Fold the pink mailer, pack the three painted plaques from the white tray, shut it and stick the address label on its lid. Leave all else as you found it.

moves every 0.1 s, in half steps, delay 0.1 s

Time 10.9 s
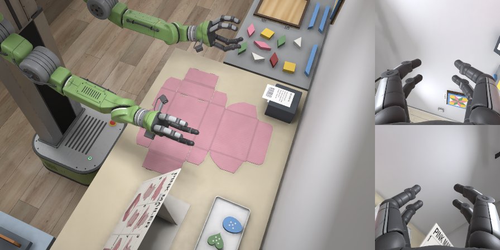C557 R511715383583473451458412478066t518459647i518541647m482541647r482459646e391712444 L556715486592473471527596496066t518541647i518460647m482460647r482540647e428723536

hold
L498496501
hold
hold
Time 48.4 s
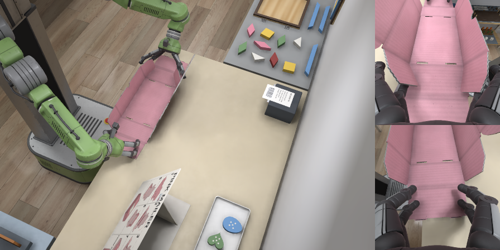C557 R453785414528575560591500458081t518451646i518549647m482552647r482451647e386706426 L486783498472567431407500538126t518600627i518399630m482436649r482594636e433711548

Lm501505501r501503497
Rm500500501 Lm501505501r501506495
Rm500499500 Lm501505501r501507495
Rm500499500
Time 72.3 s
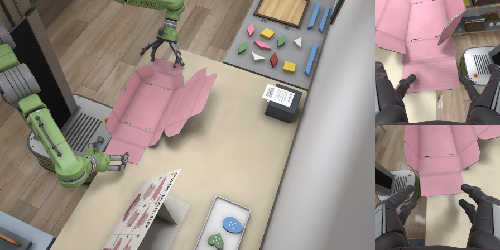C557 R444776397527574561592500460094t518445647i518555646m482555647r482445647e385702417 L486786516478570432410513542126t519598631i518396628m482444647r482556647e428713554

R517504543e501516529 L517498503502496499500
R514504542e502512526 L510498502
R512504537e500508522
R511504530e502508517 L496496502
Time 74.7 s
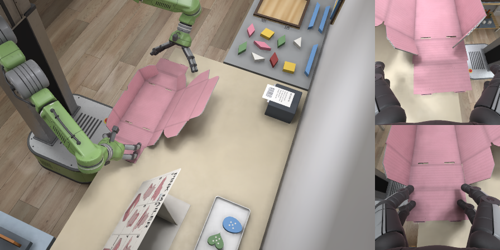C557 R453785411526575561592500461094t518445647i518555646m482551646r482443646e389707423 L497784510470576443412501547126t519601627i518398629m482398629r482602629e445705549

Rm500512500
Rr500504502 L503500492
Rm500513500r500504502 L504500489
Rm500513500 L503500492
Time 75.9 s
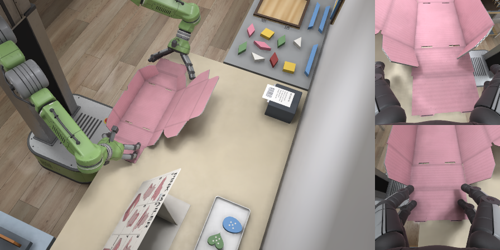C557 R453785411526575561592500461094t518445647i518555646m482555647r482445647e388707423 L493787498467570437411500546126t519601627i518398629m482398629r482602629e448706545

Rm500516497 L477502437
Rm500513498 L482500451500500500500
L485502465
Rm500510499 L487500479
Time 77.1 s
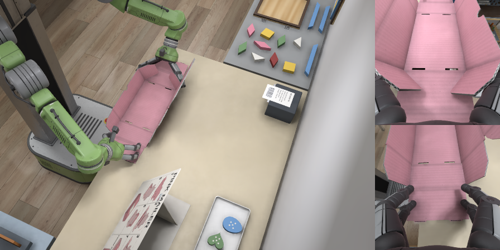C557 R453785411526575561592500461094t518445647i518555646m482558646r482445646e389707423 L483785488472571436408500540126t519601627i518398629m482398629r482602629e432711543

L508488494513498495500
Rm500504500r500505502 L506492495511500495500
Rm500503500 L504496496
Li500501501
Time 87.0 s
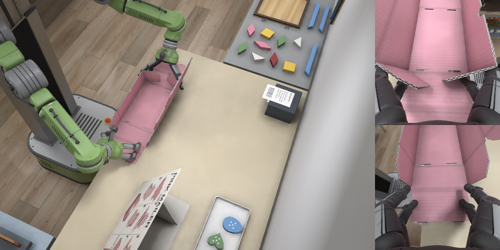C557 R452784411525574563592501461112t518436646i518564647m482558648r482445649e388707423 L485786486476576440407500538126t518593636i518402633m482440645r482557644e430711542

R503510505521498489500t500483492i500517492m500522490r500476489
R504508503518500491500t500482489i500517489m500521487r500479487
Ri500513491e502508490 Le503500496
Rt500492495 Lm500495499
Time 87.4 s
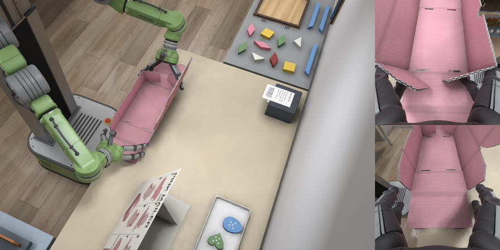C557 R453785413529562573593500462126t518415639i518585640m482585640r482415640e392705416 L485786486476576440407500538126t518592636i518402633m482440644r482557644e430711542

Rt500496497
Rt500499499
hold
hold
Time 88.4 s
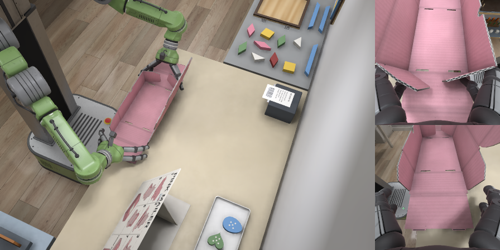C557 R453785413530562573593500462126t518407634i518593635m482593634r482407634e391706416 L485786486475576440407500538126t518592636i518402633m482439644r482557644e431711542

R510502515t500497497i500504498m500504498r500496498
R518504531
R522504538i500502499m500502499r500498499
R522502536500502500500
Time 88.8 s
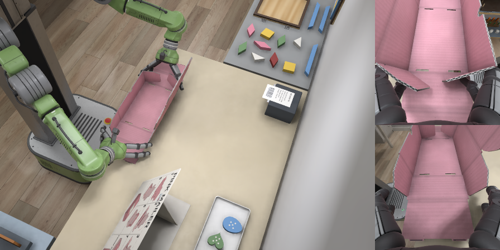C557 R456785417530562573593500462126t518404631i518597632m482597632r482403632e392707419 L485786486475576440407500538126t518592636i518402633m482439644r482557644e431711542

R514502524
hold
hold
hold
R496500500t500505505m500495503r500505503
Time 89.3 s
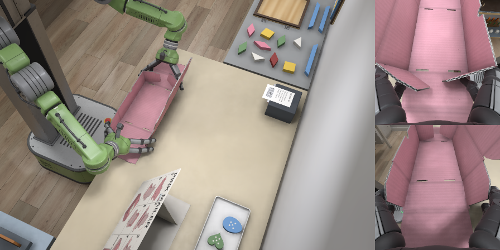C557 R458786421530562573592500462126t518404631i518597632m482597632r482403632e392708422 L485786486475576440407500538126t518592636i518402633m482439644r482557644e431711542

R490498498t500511509m500489507r500511507
R490498498t500513510m500488508r500512508
R496496496t500513509m500490507r500510507
R498496496t500498498m500488507r500511507
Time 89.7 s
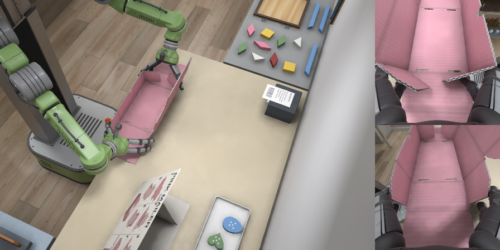C557 R457785421530562573592500461126t518413639i518597632m482588638r482412638e390709423 L485786486475576440407500538126t518592636i518402633m482439644r482557644e431711542

R500496496m500488507r500513507
R497498495m500488505r500513505
R497496495m500502499r500512503
Rr500511501
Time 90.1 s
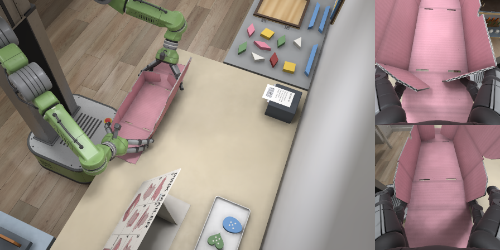C557 R456784420530562573592500462126t518412637i518597632m482576645r482425646e390708422 L485786486475576440407500538126t518592637i518402633m482439644r482557644e431711542

R501498497t500503502i500496503m500493503r500504502
R500498500t500507504i500490506m500481506r500509503
R503498505t500508504i500490506m500481507r500509504
R505500513t500503502i500496503m500490503r500505502
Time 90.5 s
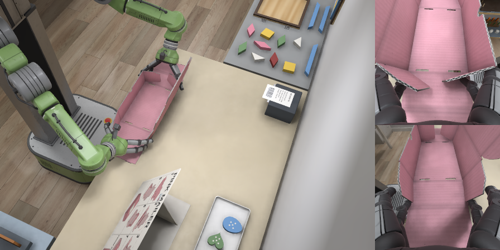C557 R456784419530562573592500462126t518414639i518593635m482572647r482433648e390708422 L485786486475576440407500538126t518592637i518402633m482439644r482557644e431711542

R507500519t500504503i500494503m500492501r500507501
R512500528t500505503i500494503m500492500r500507500
R514500533t500508504i500490504m500489500r500511500
R511500521t500510504i500488505m500487499r500513499
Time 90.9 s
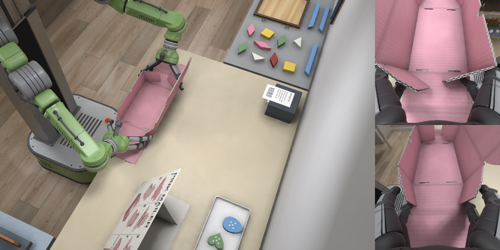C557 R458784424530562573592500462126t518422644i518584640m482559649r482441649e390709426 L485786486475576440407500538126t518592637i518402633m482439644r482557644e431711542

Rt500512505i500486507m500485499r500515499
R501500502t500512504i500484507m500483498r500517498
Rt500513502i500484507m500485498r500516498
Rt500508500i500491505m500496499r500505499
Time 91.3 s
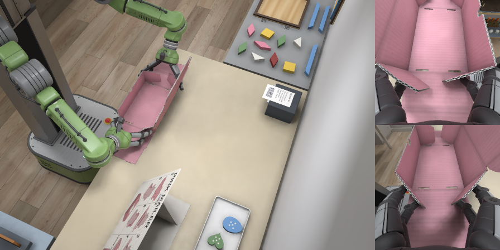C557 R459783426530562573592500462123t518433648i518573645m482545648r482455648e390710427 L485786486475576440407500538126t518592637i518403633m482439644r482557644e431711542

Rt500509499i500492502m500497499r500502499 Li500504503m500496500
Rt500508499i500491501m500497499r500504499 Li500505503
Rt500509499i500490500m500495499r500506499 Li500506504
Rt500510500i500489500m500493499r500508499 Li500506504
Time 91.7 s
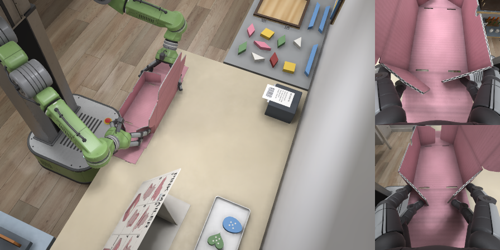C557 R459783426531562573592500461108t518441647i518566648m482537646r482462646e389710427 L485786486475577441408500538126t518590638i518407636m482439644r482557644e431711541

Rt500510500i500489500m500493499r500507499
Rt500510500i500489500m500493499r500507499 Li500503502
Rt500509500i500489500m500494500r500506500
Rt500508500i500490500m500495500r500506500
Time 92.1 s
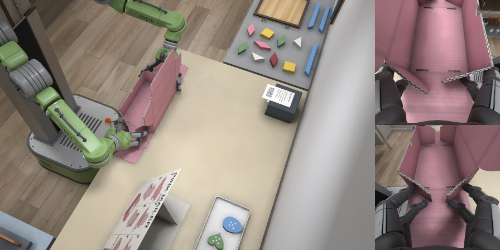C557 R459783426530562573592500462090t518450647i518557648m482528645r482472645e390710427 L485786486476577441408500538126t518591638i518413640m482439644r482557644e431711541

R506500513t500508500i500489500m500495500r500505500
R513502529t500508499i500489500m500495499r500505499
R516502541t501508499i500489500m500502500r500497500
R518502545t501509499i500488499m500502500r500497500
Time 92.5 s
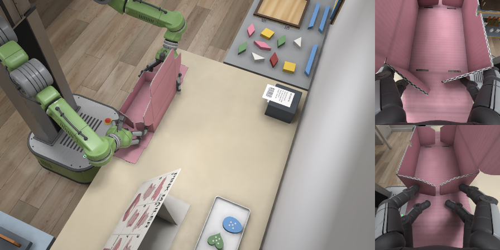C557 R460783428530562573592500461077t518457647i518550647m482523645r482477645e389710428 L485786486476577441408500538126t518591638i518413640m482439644r482557644e431711541

R517500543t500509499i500488499m500501500r500498500
R519500542t500506500i500493499m500501500r500499500
R516502541t500502500i500499500m500504500r500496500
R515500539t500499501i500503501m500506501r500494501
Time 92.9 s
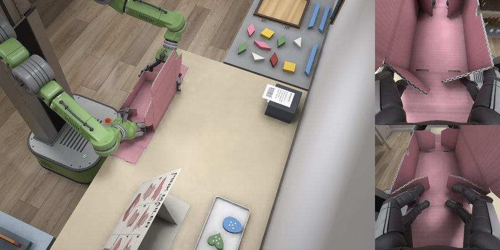C557 R464783438530562573592500462051t518468645i518535646m482525645r482475645e389712433 L485786486476577441407500538126t518591638i518412640m482439644r482557644e431711541

R512500528t500497501i500504501m500507501r500493501 Li500504502
R505500511t500497501i500504500m500506501 Li500506503
Ri500504500r500496501 Li500507504
Rt500498500i500504500m500503500 Lm500497500
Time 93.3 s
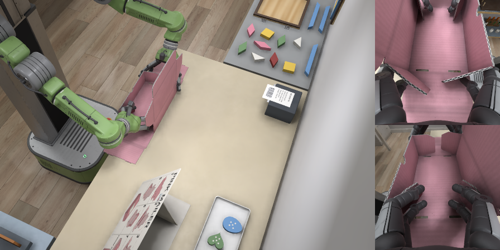C557 R466783443530562573592500462054t518467646i518538647m482532646r482468646e389712436 L485786486475577441407500538126t518591637i518413640m482439644r482557644e431711541

Rt500498500r500497500
Rm500502500
Rt500498500i500503500
hold
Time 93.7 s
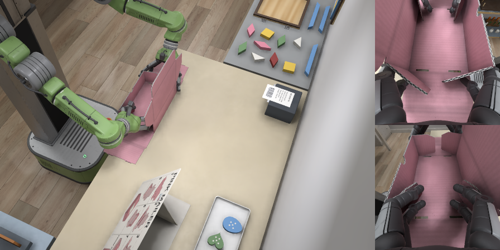C557 R466783443530562573592500462058t518466646i518540647m482534646r482465646e389712436 L485786486475577441407500538126t518592637i518415641m482439644r482557644e431711541

R496500488
R480498447t500498500i500501500m500501500r500499500
R464496411t500498500i500499500m500502500r500498500
R457494401500504504500t500498500i500497500
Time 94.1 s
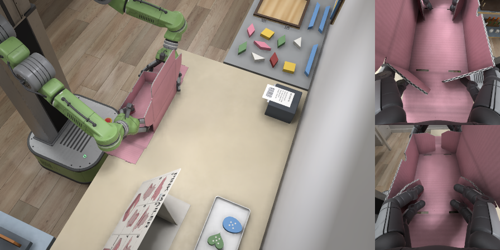C557 R463783436530562573592500461060t518464646i518541647m482535646r482464646e389711431 L485786486475576440407500538126t518591637i518415641m482439644r482557644e431711541

R456494412501512511500m500502500
R457494441502530526500e470500493
R460494469503544541500e455508522 Le499510498
R460494482503550546500
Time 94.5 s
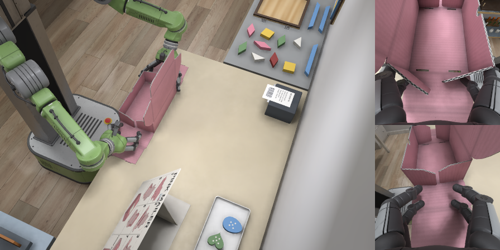C557 R454782419533565568584513447059t518463646i518538647m482537646r482463646e383710428 L485786486475577441407500538126t518591637i518415642m482439643r482557644e431711542

R462494483503550546500
R463494480505550545500
R463494480505550545500
R461494481505550545500
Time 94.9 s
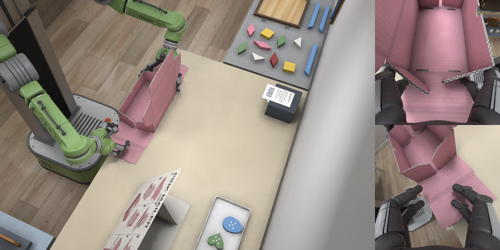C557 R446781415534574558554536424059t518463646i518538647m482537646r482463646e377709433 L485786486475577441408500538126t518591637i518415642m482439643r482557644e431711541

R463494480503550546500
R463496480503550546500
R463494480505550545500
R463494480505550545500
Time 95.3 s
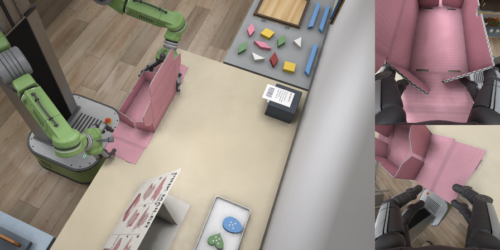C557 R437780411528583548507548413059t518463646i518538647m482537646r482463646e373706437 L485786486475577441407500538126t518591637i518415642m482439643r482557644e431711541

R467500483504546543500
R483520493502526526500
R497540504
R504548507
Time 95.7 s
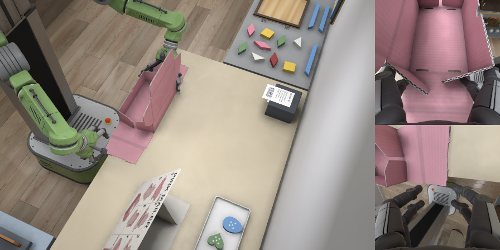C557 R431781407518588543467547418059t518463646i518538647m482537646r482463646e372703437 L485786486475577441407500538126t518591637i518415642m482439643r482557644e431711541

R504542507500500500500
R502524504
R501508502
hold
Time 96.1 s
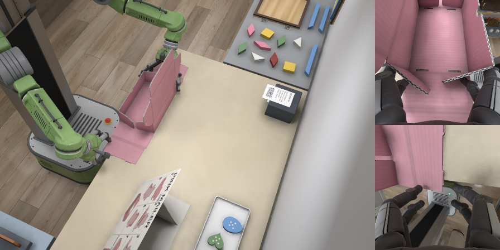C557 R431789409517588544466547419059t518463646i518538647m482537646r482463646e374706436 L485786486475577441407500538126t518591637i518415642m482439643r482557644e430711541

hold
hold
Lt500502498i500499499
Lt500513490i500488492
Lt500513489i500486491
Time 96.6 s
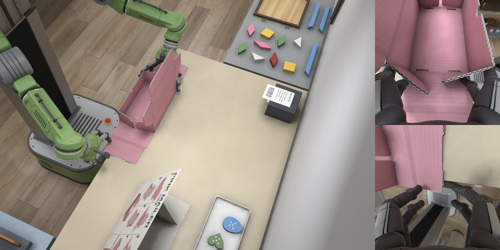C557 R431789409518588543466547418059t518463646i518538647m482537646r482463646e374706436 L485786486475577441407500538126t518593636i518414641m482439643r482557644e431711541

L491518500i500487490
Lt500504496i500492494
Li500498499
Li500504504
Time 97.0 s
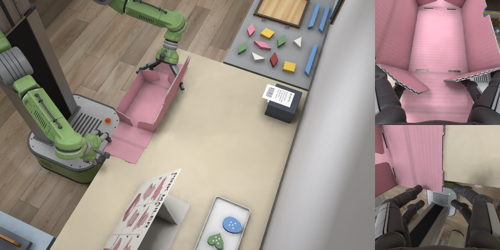C557 R431789409518588543466547418059t518463646i518538647m482537646r482463646e374706436 L485786486475577441408500538126t518605625i518398630m482439643r482557644e430711541

Li500510507
hold
hold
hold
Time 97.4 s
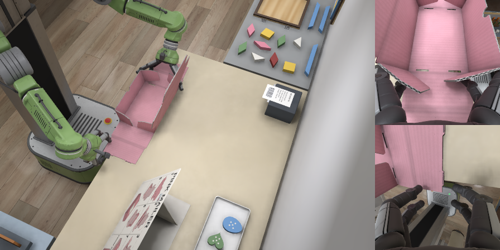C557 R431789409518588543466547418059t518463646i518538647m482537646r482463646e374706436 L485786486475577441407500538126t518606625i518405635m482439643r482557644e431711541

hold
R511500530t500501501i500498500m500499501r500501501
R522496556500502500500t500504500i500494499m500495500r500505500
R518472549t500501500i500498500m500499500r500501500e486498534
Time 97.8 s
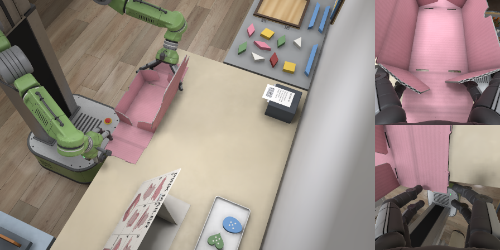C557 R433789413518588543466547418058t518463647i518537647m482537647r482463647e373706437 L485786486475577441407500538126t518606625i518405635m482439643r482557644e430711542

R512442532
R512424528
R514416531e487476522
R518416540e486488525
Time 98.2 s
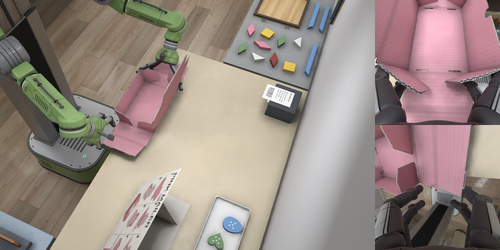C557 R436776421518589542465546418057t518464646i518538647m482536646r482464646e370703444 L485786486475577441407500538126t518606625i518405635m482439643r482557644e431711541

R521420550e488496524 Lt500499500
R526428561e491506522 Lt500498501e499504498
R530440568i500497499e495512521 Lt500498501e501500497
R533454575e498510519 Le501498497
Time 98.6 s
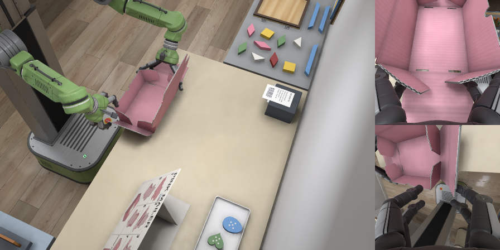C557 R441760432519589542465546418058t518464646i518538647m482536646r482464646e367702450 L485786486475576440407500538126t518604626i518405634m482439643r482557644e431711541

R534468581i500496499e502502517
R536488585e504502516 Lt500502499e501500497
R536510585e505508513 Le501500497
R534534577i500497500
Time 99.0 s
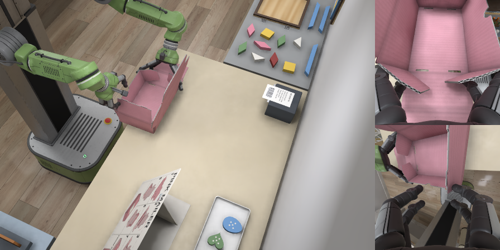C557 R449755453518589542465546418057t518464646i518537646m482536646r482464646e367704455 L485786486475577440407500538126t518606625i518405635m482439643r482557644e431710541

R528550564
R516536537
R501510506i500496500
R483476462i500497501
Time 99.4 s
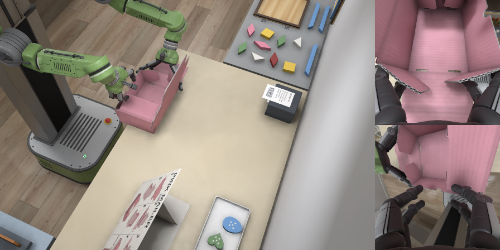C557 R453762461518589543465546418055t518464646i518535646m482536646r482464646e368706456 L485786486475577441407500538126t518606625i518405635m482439643r482557644e431710541

R467454421i500499501
R458458394
R456478381i500502500
R459492375
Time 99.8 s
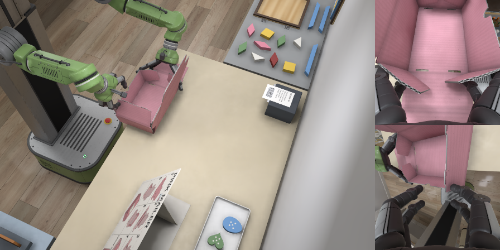C557 R446754444519588543466547419053t518464646i518534647m482536646r482464646e366703454 L485786486475577441407500538126t518606625i518405635m482439643r482557644e431710541

R467502373497500499500i500502500
R488514374494506492500
R505530377491512482500
R510552385489514474500
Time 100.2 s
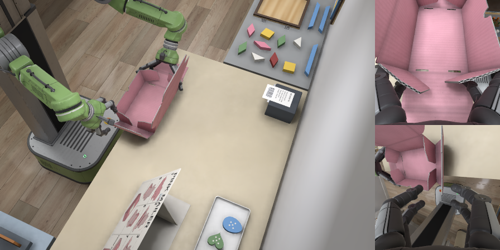C557 R441755417524588541466548419055t518464646i518535647m482536646r482464646e370701445 L485786486475577441407500538126t518606625i518405635m482439643r482557644e431710541

R512572400491516469500
R526586431491520464500e494526487 Le497514499
R540590464495524462500
R545562513508518471500
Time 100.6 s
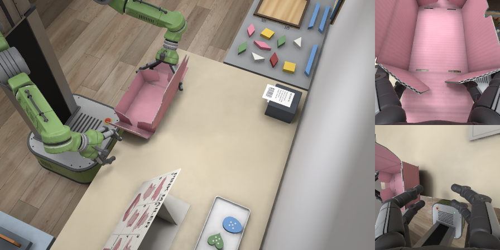C557 R447771398549580534467553422055t518464646i518535647m482536646r482464646e370707438 L485786486475577441407500538126t518606625i518405635m482439643r482557644e431711541

R547522553521508480500
R543494572529502483500
R537484578532502484500
R534482581529500487500
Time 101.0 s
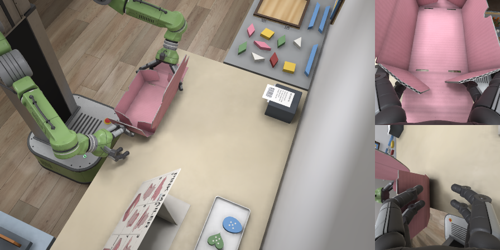C557 R458774412563563545473572436055t518464646i518535647m482536646r482464646e371712440 L485786486475577441407500538126t518606625i518405635m482439643r482557644e430711541

R533486584526500489500
R534494586518500491500
R533500580507500496500
R523510555491500504500
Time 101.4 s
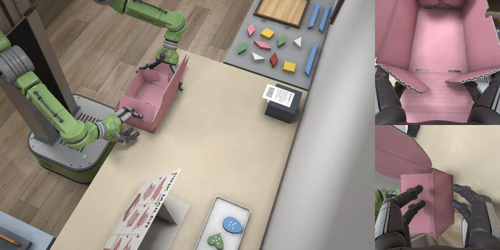C557 R464772428566554552477581446055t518464646i518535647m482536646r482465646e370713444 L485786486475577441407500538126t518606625i518405635m482439643r482557644e431711541

R512520528476500510500r500498501
R505524515469500514500
R504522512471500513500
R502518508479500508500 Lr500498501
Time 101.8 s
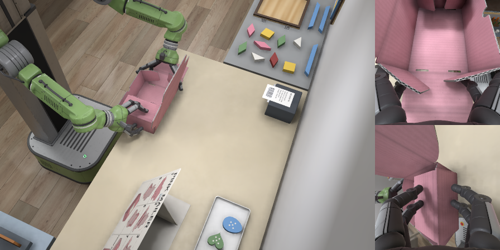C557 R467775434562566543472569434055t518464646i518535647m482536646r482460647e368713449 L485786486475577441407500538126t518606625i518405635m482439643r482557644e431711541

Rr500506500
Rr500507500
Rr500509500
Rr500510500
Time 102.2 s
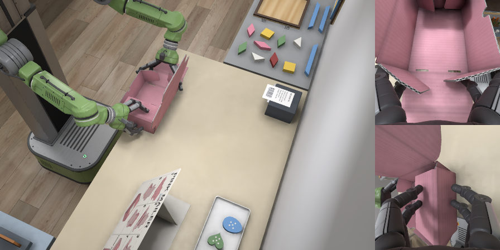C557 R467776435561569539471565430055t518464646i518535647m482536646r482458647e367712451 L485786486475577441407500538126t518606625i518405635m482439643r482557644e431711541

Rr500511500
Rr500512500
Rr500512500
Rr500513500
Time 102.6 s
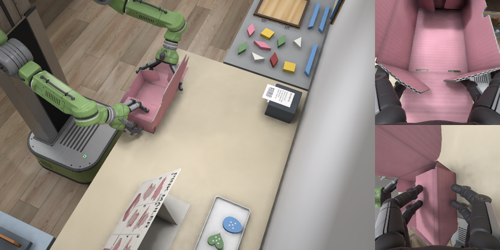C557 R467776435561569539471565430055t518464646i518535647m482536646r482459647e367712451 L485786486475577441407500538126t518606625i518405635m482439643r482557644e431711541

Rr500514499
R504514503484500508500t500505500i500494500m500495500r500502500
R513524507460500518500t500511500i500490500m500489500r500501500
R514532511442502527500t500502500i500496499m500496500r500507500
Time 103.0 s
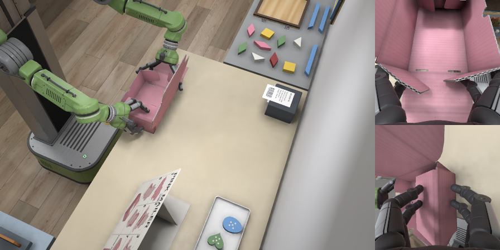C557 R468776435558574534469559425050t518467647i518533647m482534646r482456646e368712451 L485786486475577441408500538126t518606625i518405635m482439643r482557644e431711541

R511534512432502530500t500502499i500495498m500494499r500518499
R502544513429500533500
R496552509430500535500
R493564504436502532500t500502500i500497500m500494499
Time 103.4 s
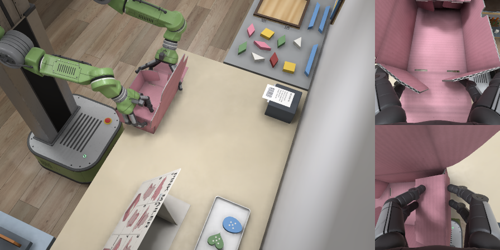C557 R471775437545589497462516409042t518470646i518528645m482531646r482452641e370709456 L484786486475577441408499538126t518606625i518404634m482436643r482554644e431711541

R487574497444502531500t500502499i500494499m500493498r500519505 Lr500502501
R509506495501500502500t500503499i500491498m500490498r500518507 L509506495
R504510491512500496500t500503499i500487497m500487497r500518508
R506514490t500503500i500486497m500484497r500518503 Lm500497500r500499500
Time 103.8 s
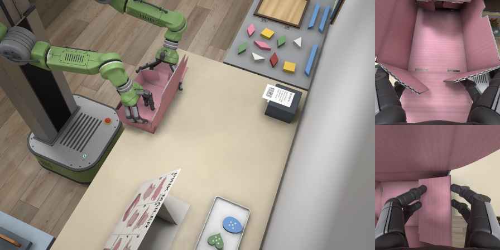C557 R473773438540591490462507408042t518473645i518531646m482535647r482457644e373707457 L485786486475576441408499538126t518606625i518406635m482437643r482556645e432711541

Rt500503500i500486497m500484497r500521500 Li500501500
Rt500503500m500483497
hold
hold
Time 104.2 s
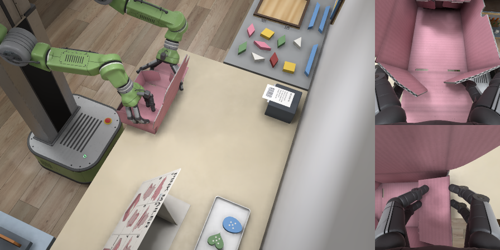C557 R473772437541590487462504408037t518477645i518530646m482534647r482457645e373707457 L485786486475576441407499538126t518606625i518406635m482436643r482555644e432711541

Rr500521499
hold
Rm500484496
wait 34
R491508487525500492500t500499500i500488497m500485496r500520499 L496512497
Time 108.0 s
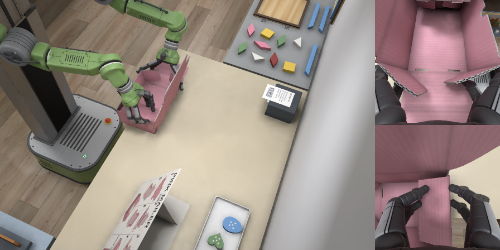C557 R473772437541590487462504408037t518477645i518530646m482534647r482457645e373707457 L485786486475577441407499538126t518606625i518406635m482436643r482555644e432711541

R487500478555500481500t500494501i500495499m500492498r500515501 L496518497
R486500476561502478500t500489502i500505501m500501500r500510500 Lm500497500
R485506479556502478500t500489502i500512502m500505501r500498501
R488506481549500478500m500507501r500494501
